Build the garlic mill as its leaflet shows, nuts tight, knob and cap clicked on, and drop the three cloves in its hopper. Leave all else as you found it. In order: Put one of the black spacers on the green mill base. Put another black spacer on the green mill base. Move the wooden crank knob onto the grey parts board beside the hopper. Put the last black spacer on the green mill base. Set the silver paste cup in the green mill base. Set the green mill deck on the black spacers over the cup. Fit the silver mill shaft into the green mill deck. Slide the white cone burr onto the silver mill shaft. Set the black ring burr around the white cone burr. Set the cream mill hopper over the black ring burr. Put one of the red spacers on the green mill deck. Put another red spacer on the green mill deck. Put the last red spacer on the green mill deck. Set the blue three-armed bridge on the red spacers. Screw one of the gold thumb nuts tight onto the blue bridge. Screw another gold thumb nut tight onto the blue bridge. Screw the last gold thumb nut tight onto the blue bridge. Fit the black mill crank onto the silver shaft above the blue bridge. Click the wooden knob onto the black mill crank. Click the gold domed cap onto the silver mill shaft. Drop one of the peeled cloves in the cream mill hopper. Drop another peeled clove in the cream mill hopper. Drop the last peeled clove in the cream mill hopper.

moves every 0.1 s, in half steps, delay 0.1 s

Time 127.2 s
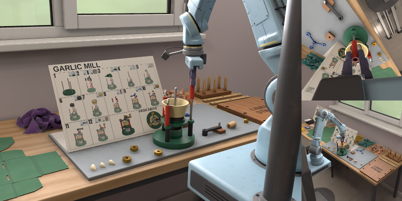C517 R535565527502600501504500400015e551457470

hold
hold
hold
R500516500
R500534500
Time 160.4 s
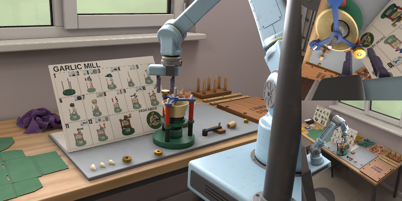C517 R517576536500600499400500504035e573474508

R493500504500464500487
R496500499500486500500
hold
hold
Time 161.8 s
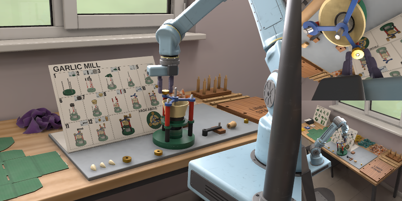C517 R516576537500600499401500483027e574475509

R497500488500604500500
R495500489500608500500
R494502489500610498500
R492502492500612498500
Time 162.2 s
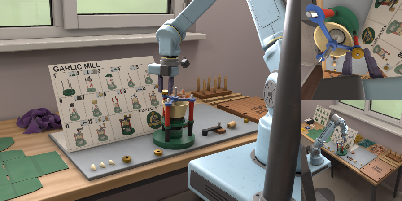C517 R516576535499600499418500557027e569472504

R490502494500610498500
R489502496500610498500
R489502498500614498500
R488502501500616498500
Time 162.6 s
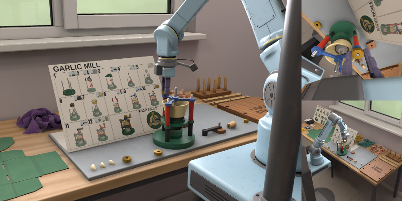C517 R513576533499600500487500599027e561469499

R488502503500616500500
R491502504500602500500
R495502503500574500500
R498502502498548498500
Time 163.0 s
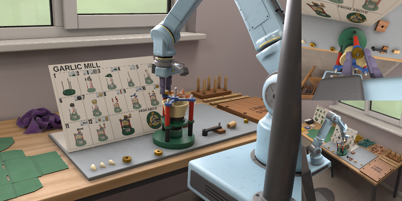C517 R511576534499600501564500577027e554468494

R498502502498540498500
R498502502500538500500
R498502502500538500500
R499502504500552500500
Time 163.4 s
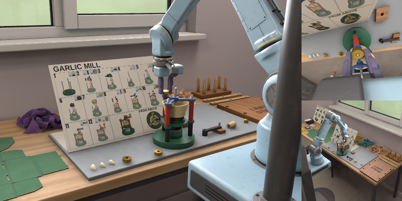C517 R510576535500600501586500551027e551468492

R500502508498582498500
R500502510498606498500e475506491
R503502512500616500500
R505502511500616500500
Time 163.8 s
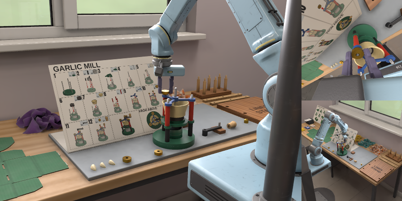C517 R509576537500600501600500496027e546469490

R506502511500616498500
R508502508500600498500
R507502505500568500500
R505502503500546500500
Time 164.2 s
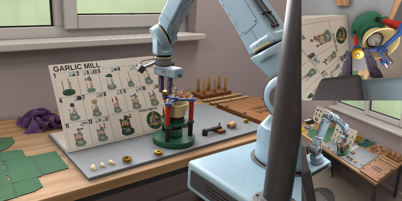C517 R511576539501600501564500423027e540470486

R504502501500540500500
R504502501500538500500
R504502501500536500500
R506502501500552500500
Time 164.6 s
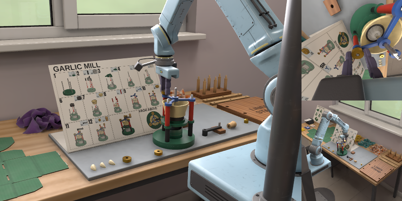C517 R511576540501600500536500407027e537470485

R511502502500584500500
R510502500500582500510
R506502501500548500508
R502502500
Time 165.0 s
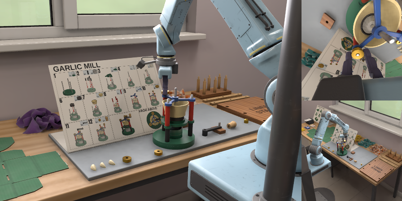C517 R513576540500600500485500401027e533471482

hold
R498498500500492500500
R499500504500482500500
R495500507500460500500
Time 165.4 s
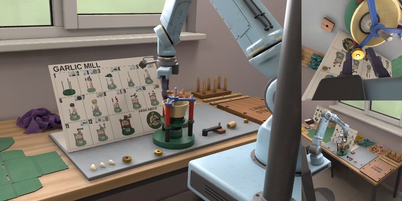C517 R513576540501600500481500402035e533472482

R491500504500426500500
R485500497500400500500
R484500493500390500500
R486500491500388500500
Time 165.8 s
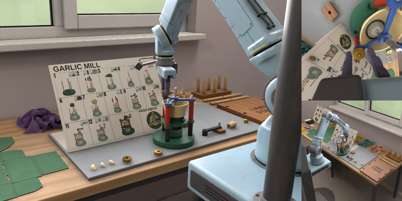C517 R512576540501600500530500405035e536471485

R489500488500388500500
R491498486500388500500
R495500485500390500500e533494519
R498500484500390500500
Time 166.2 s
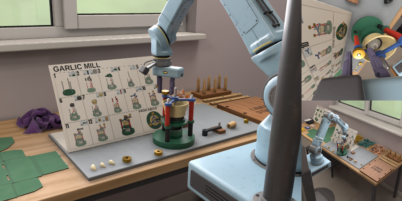C517 R509576538500600501591500460035e542470488

R502500483500388500500
R503500485500390500500
R507500486500390500500
R512500487500390500500
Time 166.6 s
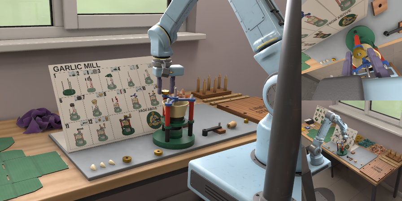C517 R509576535500600501591500541035e550469492

R514500489500388500500
R515500493500390500500
R516500497500390500500
R516500498500388500500
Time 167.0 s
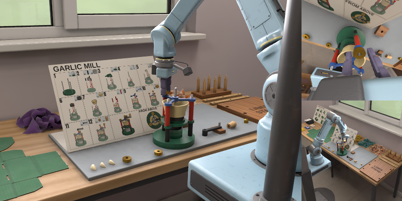C517 R512576532500600501532500595035e557468496

R517500502500388500500
R516500507498388500500
R514500509498390500500
R511500512500388502500
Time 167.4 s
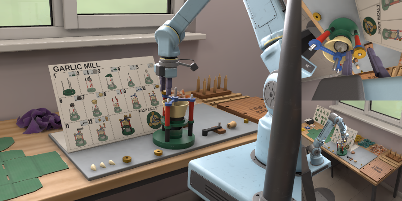C517 R515576533500600500451500587035e565469501

R507500513500392502500
R505500515500392500500
R503500516500396500500
R499500515500404500500
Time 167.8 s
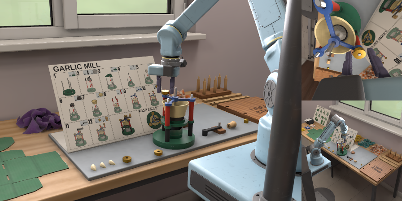C517 R517576536500600500403500523035e572473507

R494500510500436500500e515518521
R493500504500464500483
R496502501500486500500
hold
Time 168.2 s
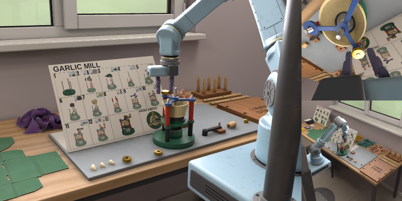C517 R516576538501600500404500472035e576477511

R500500500
R502500500
hold
hold
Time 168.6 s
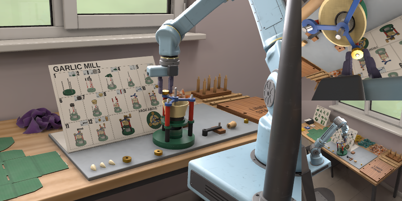C517 R516576538500600500404500470025e575477511

R502500500500500500490
hold
hold
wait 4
R503500495500544500500
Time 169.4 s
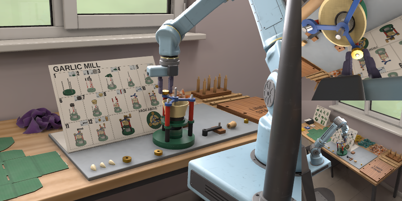C517 R516576538500600500404500470025e575477511

R504500491500588500500
R501500487500604500500
R499500488500606498500
R497500488500610498500
